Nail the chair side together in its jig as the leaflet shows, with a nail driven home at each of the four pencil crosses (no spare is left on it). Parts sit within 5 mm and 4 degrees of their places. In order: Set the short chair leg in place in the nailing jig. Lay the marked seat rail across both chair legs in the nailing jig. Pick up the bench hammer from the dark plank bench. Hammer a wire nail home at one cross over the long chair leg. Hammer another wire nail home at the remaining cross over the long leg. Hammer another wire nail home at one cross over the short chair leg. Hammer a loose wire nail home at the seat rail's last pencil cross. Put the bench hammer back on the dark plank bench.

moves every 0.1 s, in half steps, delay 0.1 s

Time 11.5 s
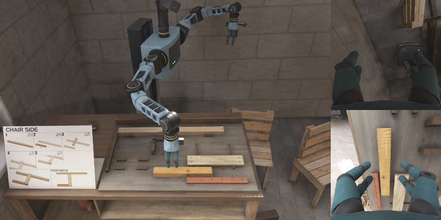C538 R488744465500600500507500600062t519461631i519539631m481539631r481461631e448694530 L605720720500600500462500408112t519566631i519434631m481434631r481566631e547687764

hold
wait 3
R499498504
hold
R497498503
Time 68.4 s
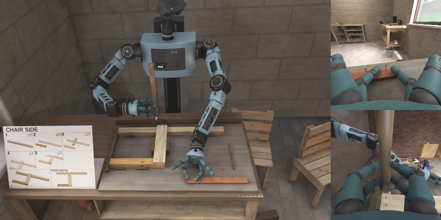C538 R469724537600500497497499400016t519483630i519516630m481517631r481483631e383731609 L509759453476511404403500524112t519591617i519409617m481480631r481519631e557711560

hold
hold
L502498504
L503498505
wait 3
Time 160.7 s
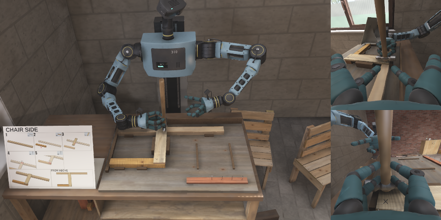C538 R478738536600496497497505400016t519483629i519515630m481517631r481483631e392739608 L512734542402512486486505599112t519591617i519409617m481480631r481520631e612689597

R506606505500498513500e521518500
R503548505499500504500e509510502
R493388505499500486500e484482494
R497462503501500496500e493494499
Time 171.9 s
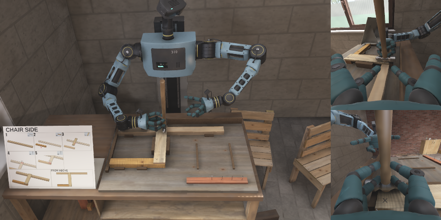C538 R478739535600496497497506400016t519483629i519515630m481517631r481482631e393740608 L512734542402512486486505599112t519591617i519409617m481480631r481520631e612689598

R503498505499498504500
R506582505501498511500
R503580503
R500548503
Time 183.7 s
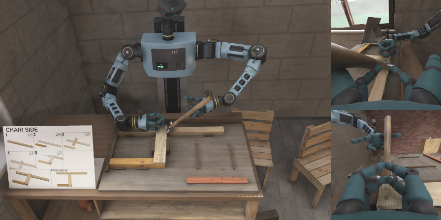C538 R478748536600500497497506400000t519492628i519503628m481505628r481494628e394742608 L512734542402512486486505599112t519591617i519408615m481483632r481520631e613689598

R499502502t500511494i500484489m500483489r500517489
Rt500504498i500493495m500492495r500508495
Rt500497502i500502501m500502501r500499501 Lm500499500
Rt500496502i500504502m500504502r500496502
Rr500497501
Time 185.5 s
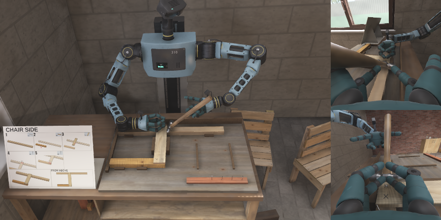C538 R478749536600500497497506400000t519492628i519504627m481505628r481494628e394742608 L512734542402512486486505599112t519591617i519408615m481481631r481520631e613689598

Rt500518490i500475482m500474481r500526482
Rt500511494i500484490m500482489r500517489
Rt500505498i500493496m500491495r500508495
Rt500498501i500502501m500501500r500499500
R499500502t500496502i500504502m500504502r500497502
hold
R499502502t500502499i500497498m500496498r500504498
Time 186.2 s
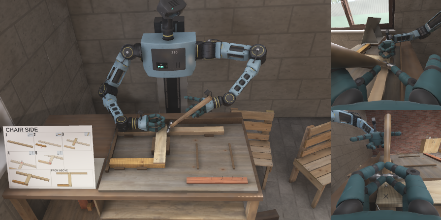C538 R478749536600500497497506400000t519490629i519506628m481507629r481492629e394742608 L512734542402512486486505599112t519591617i519408615m481481631r481520631e613689598

R499504502t500514492i500481488m500480487r500520487
Rt500523486i500469477m500468476r500532476
Rt500519489i500474481m500473480r500527480
Rt500512494i500483489m500481488r500519488
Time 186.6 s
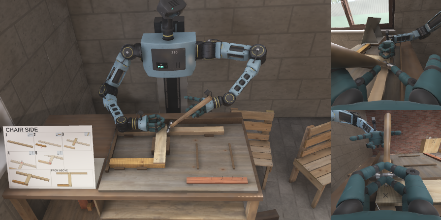C538 R478750536600500497497506400000t519492628i519503627m481505627r481494627e395742608 L512734542402512486486505599112t519591617i519408615m481481631r481520631e613689598

Rt500506498i500492496m500490495r500510495
Rt500499501i500501501m500499500r500501500
Rt500496502i500505503m500504502r500496502
Ri500505502
hold
Rt500510495i500486492m500485492r500515492
Rt500521489i500472481m500472481r500528481
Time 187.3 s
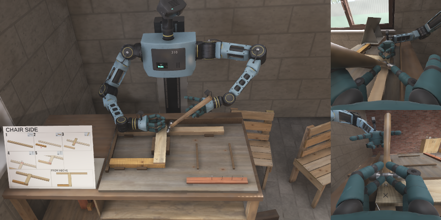C538 R478750536600500497497506400000t519490629i519506628m481506628r481493628e395742608 L512734542402512486486505599112t519591617i519408615m481481631r481520631e613689598

Rt500523486i500468476m500469476r500531476
Rt500517491i500476484m500476483r500524483
Rt500510495i500485491m500484491r500516491
Rt500504499i500494497m500493497r500507497
Rt500497501i500503501m500503501r500497501
Rt500496502i500505502m500504502r500496502
Rt500497501
Rt500502500i500498500m500499500r500501500
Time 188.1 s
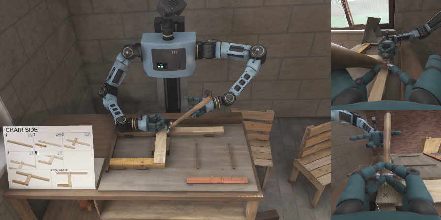C538 R478750536600500497497506400000t519489630i519506628m481508629r481491629e395742608 L512734542402512486486505599112t519591617i519408615m481481631r481520631e613689598

Rt500514494i500482490m500482490r500518490
Rt500523487i500470479m500470478r500530478
Rt500521487i500471478m500471478r500529478
Rt500514492i500480487m500480487r500520487
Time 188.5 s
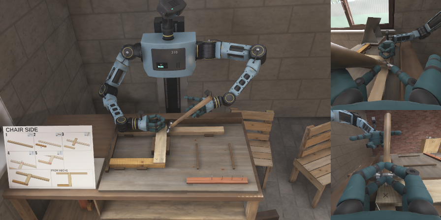C538 R478750536600500497497506400000t519492629i519504627m481505627r481494627e395742608 L512734542402512486486505599112t519591617i519408615m481481631r481520631e613689598

Rt500507496i500489493m500489493r500511493
Rt500501500i500498499m500498499r500502499
Rt500496502i500504502m500504502r500496502
Ri500504502m500504502r500496502
Ri500503501
Rt500507496i500490495m500490495r500510495
Rt500518490i500476484m500475484r500525484
Rt500524485i500468476m500467475r500533476
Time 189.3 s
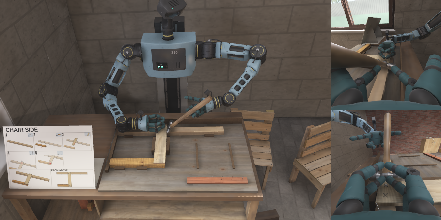C538 R478750536600500497497506400000t519492629i519504627m481506628r481493628e395742608 L512734542402512486486505599112t519591617i519408615m481481631r481520631e613689598

Rt500517490i500476483m500475483r500525483
Rt500511495i500484491m500483490r500517491
Rt500504498i500494496m500492496r500507496
Rt500498501i500503501m500502501r500498501
Rt500497502i500504502m500503502r500496502
Rm500503501
Rt500504498i500495497m500494497r500506497
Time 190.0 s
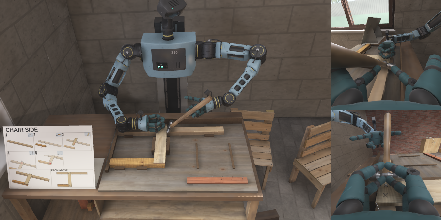C538 R478750536600500497497506400000t519490630i519506628m481507629r481491629e395742608 L512734542402512486486505599112t519591617i519408615m481481631r481520631e613689598

Rt500515492i500479487m500479487r500522487
Rt500523485i500469476m500468476r500533476
Rt500519488i500473480m500472479r500528479
Rt500513493i500482488m500481487r500519487
Rt500506497i500491495m500489494r500511494
Rt500499500i500499500m500499499r500501499
Rt500496502i500505502m500504502r500496502
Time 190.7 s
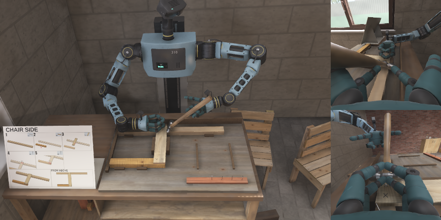C538 R478750536600500497497506400000t519492628i519503627m481505627r481494627e395742608 L512734542402512486486505599112t519591617i519408615m481481631r481520631e613689598

Ri500505502
hold
Rt500507497i500491496m500490495r500510495
Rt500518490i500476485m500475484r500525484
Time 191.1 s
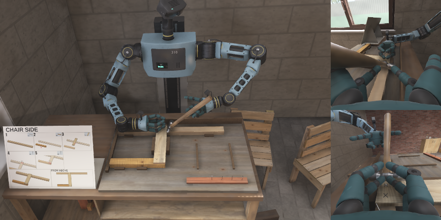C538 R478750536600500497497506400002t519489630i519507628m481508629r481491629e395742608 L512734542402512486486505599112t519591617i519408615m481481631r481520631e613689598

Rt500524486i500468476m500468476r500532476
Rt500519488i500473480m500473479r500527479
Rt500513493i500482488m500481487r500519487
Rt500506497i500490494m500490494r500510494
Rt500500501i500499500m500499500r500501500
Rt500496502i500505502m500504502r500496502
Rm500504502r500496502
Rm500503501
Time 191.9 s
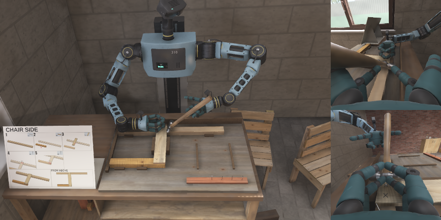C538 R478750536600500497497506400000t519491629i519504627m481506628r481493628e395742608 L512734542402512486486505599112t519591617i519408615m481481631r481520631e613689598

Rt500509496i500488494m500487493r500513493
Rt500520489i500473483m500473482r500528482
Rt500523486i500469476m500469476r500532476
Rt500516491i500477484m500477484r500524484
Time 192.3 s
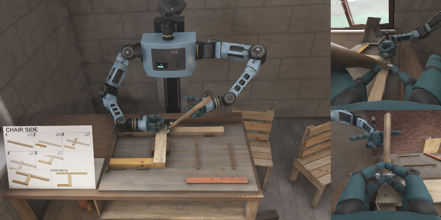C538 R478750536600500497497506400000t519493628i519503627m481505627r481494627e395742608 L512734542402512486486505599112t519591617i519408615m481481631r481520631e613689598

Rt500509495i500486491m500485491r500515491
Rt500503499i500495497m500494497r500506497
Rt500496502i500505502m500504502r500496502
Ri500505502m500504502r500496502
Rt500497501
Rt500507497i500491496m500490495r500510495
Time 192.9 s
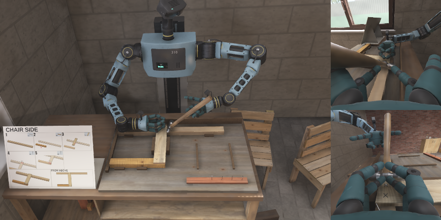C538 R478750536600500497497506400002t519489630i519507628m481508629r481491629e395742608 L512734542402512486486505599112t519591617i519408615m481481631r481520631e613689598

Rt500518490i500476485m500475484r500525484
Rt500524486i500468476m500468476r500532476
Rt500517490i500476483m500476483r500524483
Rt500510495i500485491m500484490r500516490
Rt500504498i500494496m500493496r500507496
Rt500497501i500503501m500503501r500497501
Rt500497502i500505502m500504502r500496502
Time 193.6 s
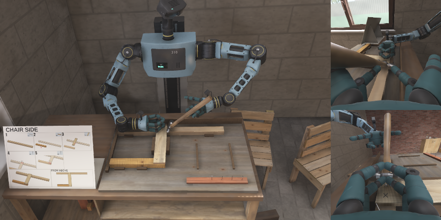C538 R478750536600500497497506400000t519491628i519504627m481506627r481493627e395742608 L512734542402512486486505599112t519591617i519408615m481481631r481520631e613689598

hold
Rt500502500i500498500m500499500r500501500
Rt500513494i500482491m500483490r500518490
Rt500522487i500470479m500470478r500530478
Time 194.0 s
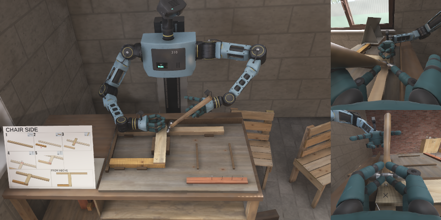C538 R478750536600500497497506400000t519491630i519506628m481507629r481492629e395742608 L512734542402512486486505599112t519591617i519408615m481481631r481520631e613689598

Rt500521487i500471478m500471478r500529478
Rt500514492i500480487m500480487r500520487
Rt500507496i500489493m500489494r500511494
Rt500501500i500498499m500498499r500502499
Rt500497501i500505502m500504502r500496502
Rt500497501m500504502r500496502
hold
Rt500507497i500490495m500490495r500510495
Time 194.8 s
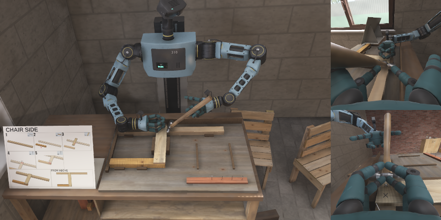C538 R478750536600500497497506400000t519490629i519506628m481508628r481492628e395742608 L512734542402512486486505599112t519591617i519408615m481481631r481520631e613689598

Rt500518490i500476484m500475484r500525484
Rt500524486i500468476m500467476r500533476
Rt500517490i500476483m500475483r500525483
Rt500511495i500484490m500483490r500516490
Rt500506497i500490494m500489494r500511494
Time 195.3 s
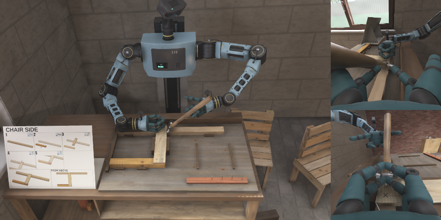C538 R478750536600500497497506400000t519493628i519503627m481505627r481494627e395742608 L512734542402512486486505599112t519591617i519408615m481481631r481520631e613689598

R495496503t500499500i500499498m500498498r500502498
R489492504t500484503i500517503m500516503r500485503
R478486505499502502500t500473503i500531504m500530504r500471504
R472480505499502504500i500529504
R476480506498504514500t500487501i500519502m500518502r500482502
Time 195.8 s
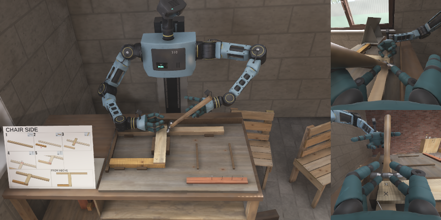C538 R476748536600501497497506400031t519474631i519521630m481522631r481478630e393742609 L512734542402512486486505599112t519591617i519408615m481481631r481520631e613689598

R489480507498506524500t500497500i500507500m500507500r500493500
R499484507497510534500t500501500m500501500r500499500
R508484507496512539500i500499500r500501500e456450494
R509486508496512541500t500502500m500498500
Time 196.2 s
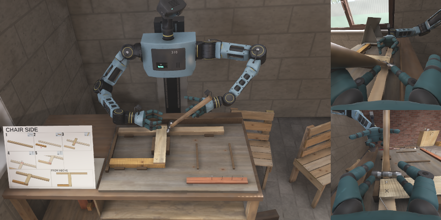C538 R474746537598516492491504400050t519467631i519533631m481533631r481467631e387737610 L512734542402512486486505599112t519591617i519408615m481481631r481520631e613689598

R512486508495512543500r500502500
R515488507496512544500i500499500
R520488507496512544500i500499500
R528490508496512544500t500501500m500499500r500501500
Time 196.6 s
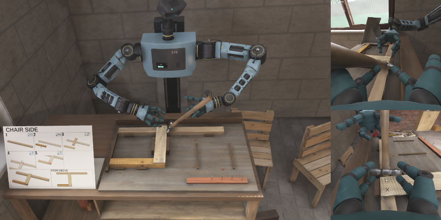C538 R476744538590541484484498401047t519468632i519532631m481532631r481468631e381727608 L512734542402512486486505599112t519591617i519408615m481481631r481520631e613689598

R534492506495512543500i500499500r500501500
R537494506496512541500i500498500m500498500r500502500
R539496504496512541500
R531496503495512533500i500499500r500501500
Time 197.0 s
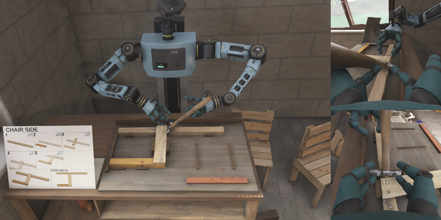C538 R483744538572565476478489403045t519469632i519530631m481531631r481469631e383721597 L512734542402512486486505599112t519591617i519408615m481481631r481520631e613689598

R524496502498508524500
R511496502500506513500
hold
R500498503499500502500
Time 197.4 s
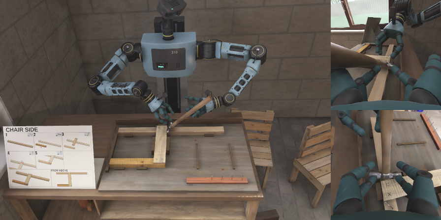C538 R486744538563572473475486404045t519469632i519530631m481530631r481470631e387720592 L513734542402512486486505599112t519591617i519408615m481481631r481520631e613689598

hold
hold
R503502500
R507506498500500497500
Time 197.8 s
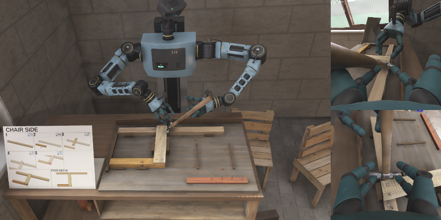C538 R486744538563572473476485404045t519469632i519530631m481530631r481470631e387720592 L512734542402512486486505599112t519591617i519408615m481481631r481520631e613689598

R517514496500502497500
R524520494498502496500
R526524491498502496500
R525522492
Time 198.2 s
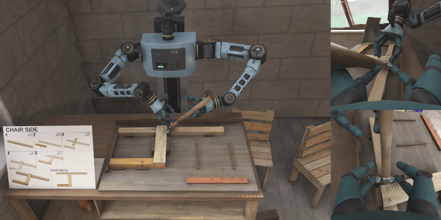C538 R490746537564571472475485404045t519469632i519530631m481530631r481470631e389721591 L512734542402512486486505599112t519591617i519408615m481481631r481520631e613689598

R519518493
R514514496498500499500
R510510498
R506508500
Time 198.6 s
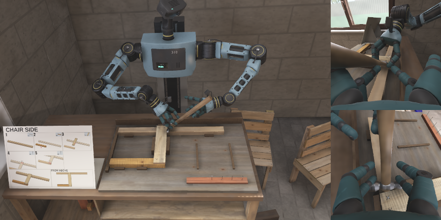C538 R493750535565570471474485405045t519469632i519530631m481530631r481470631e392724589 L513734542402512486486505599112t519591617i519408615m481481631r481520631e613689598

hold
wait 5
R497498503
hold
hold
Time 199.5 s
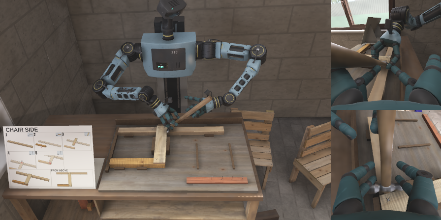C538 R494750535565570471474485405045t519469632i519530631m481530631r481470631e393724589 L512734542402512486486505599112t519591617i519408615m481481631r481520631e613689598

hold
Rt500506500i500495500m500494500r500505500
hold
Rt500506500m500494500r500505500
Rt500506500i500495500m500494500r500506500
Rt500506500i500495500m500494500r500506500
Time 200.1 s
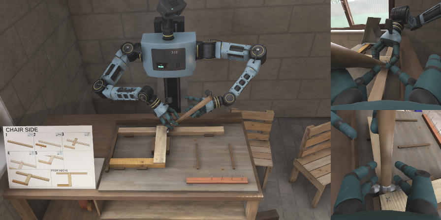C538 R494750535565570471474485405036t519475632i519526631m481525632r481474631e393724589 L513734542402512486486505599112t519591617i519408615m481481631r481520631e613689598

Rt500506500i500495500m500494500r500506500
Rt500506499i500495500m500494499r500506499
Rt500506499i500495500m500494499r500506499
R499500502t500504500i500495500m500499500r500505500
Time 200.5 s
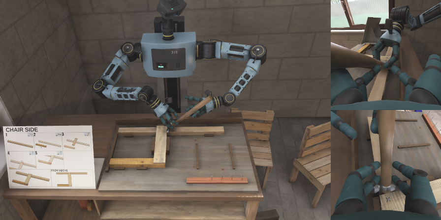C538 R494750535565570471474485405023t519482631i519521631m481519632r481480631e393724589 L512734542402512486486505599112t519591617i519408615m481481631r481520631e613689598

Rt500501500i500495500r500499500
Rt500510496i500486495m500484494r500514495
Rt500520491i500472486m500469485r500529486
Rt500527485i500462476m500460475r500539476
R499498502
Ri500464477
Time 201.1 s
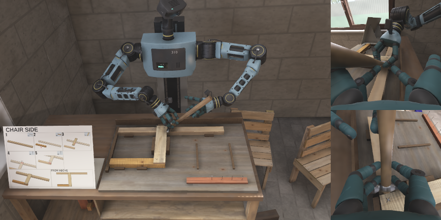C538 R494751535565570471474485405016t519485630i519517631m481517631r481483631e393724589 L513734542402512486486505599112t519591617i519408615m481481631r481520631e613689598

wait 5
R499498502
hold
hold
hold
R499496502
R499494502
R496488502500500497500
R495480503500498494500 Li500501500
R486474504500496487500 Li500501501
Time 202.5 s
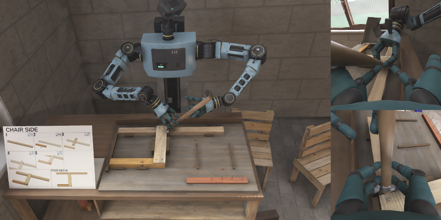C538 R494750535565570471474485405016t519485630i519517631m481517631r481483631e392724590 L512734542402512486486505599112t519591617i519408615m481481631r481520631e613689598

R478470505500492479500
R466466505502490470500
R459466505501488464500
R455470503501486459500
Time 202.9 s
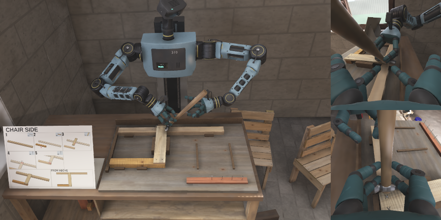C538 R490744536576561475477489403016t519485630i519517631m481517631r481483631e386724595 L512734542402512486486505599112t519591617i519409616m481481631r481520631e613689598

R455476503501486459500
R456480502501486459500
R458482503501486459500
R458484503501486459500
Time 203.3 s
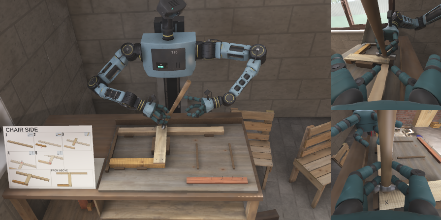C538 R483740536589543482483494402016t518485630i519517631m481517631r481483631e383726602 L512734542402512486486505599112t519591617i519409616m481481631r481520631e613689598

R458486503501486456500e509532529
R459486505501486459500
R462486504501486459500
R468486504500488466500
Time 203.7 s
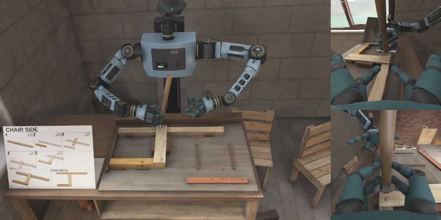C538 R475737537598515492492499400016t518485630i519517631m481517631r481483631e384733609 L512734542402512486486505599112t519591617i519409616m481481631r481520631e613689598

R476490503501492474500
R486492504500494484500t500524487i500463477
hold
hold
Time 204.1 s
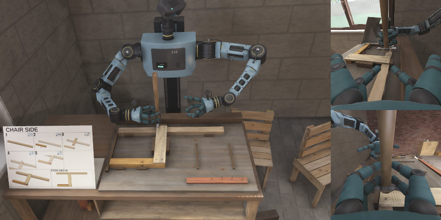C538 R471735537600501496496500400016t518485630i519517631m481517631r481483631e387736610 L512734542402512486486505599112t519591617i519409616m481481631r481520631e613689598

R500498503501500498500
hold
R500498503
R500504503
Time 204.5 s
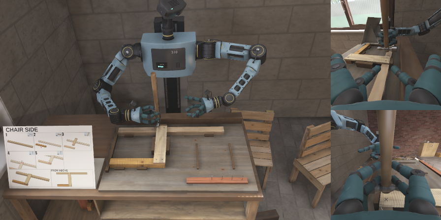C538 R471735537600499497497500400016t518485630i519517631m481517631r481483631e387736610 L512734542402512486486505599112t519591617i519409616m481481631r481520631e613689598

R502514504499500502500
R502526504
R502538504500498503500
R500542503500498503500
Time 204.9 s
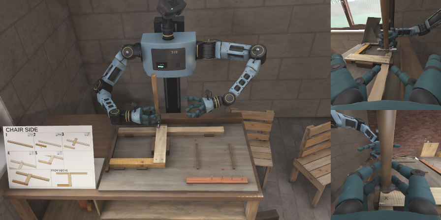C538 R471738537600500497497500400016t518485630i519517631m481517631r481483631e388737610 L512734542402512486486505599112t519591617i519409616m481481631r481520631e613689598

R500534503
R500522503
R500512503
hold
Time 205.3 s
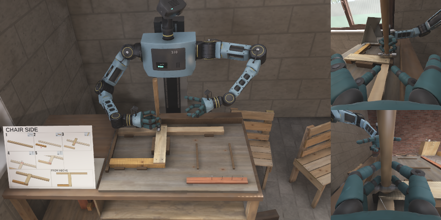C538 R471744537600501498498500400016t518485630i519517631m481517631r481483631e389739610 L512734542402512486486505599112t519591617i519409616m481481631r481520631e613689598

hold
hold
R500492503
R502488501
R513486500
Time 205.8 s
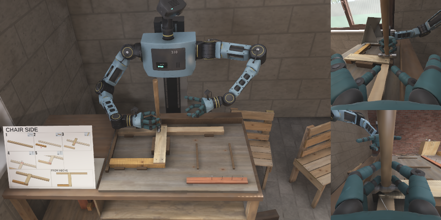C538 R471745537600501498498500400016t518485630i519517631m481517631r481483631e389739610 L512734542402512486486505599112t519591617i519409616m481481631r481520631e613689598

R524488500
R534494500
R534500500
R526506501
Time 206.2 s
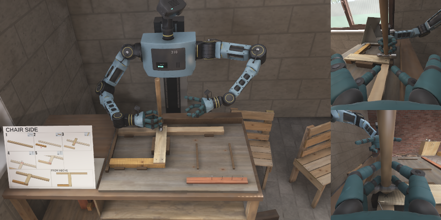C538 R476744537600501498498500400016t518485630i519517631m481517631r481483631e391740609 L512734542402512486486505599112t519591617i519409616m481481631r481520631e613689598

R513508500
R503508503
R500506503
hold
